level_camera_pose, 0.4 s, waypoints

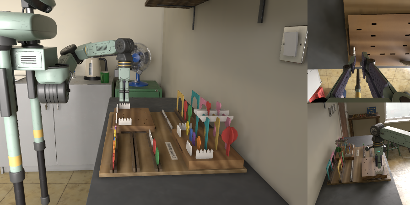R -133 284 1188, 0 100 0, 10 0 -100, 16. Base. Camera 386, 1 25 97, 100 -3 0
R467571547500600500510500400016 B500500500

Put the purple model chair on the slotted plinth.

R467568524500600500472500404016
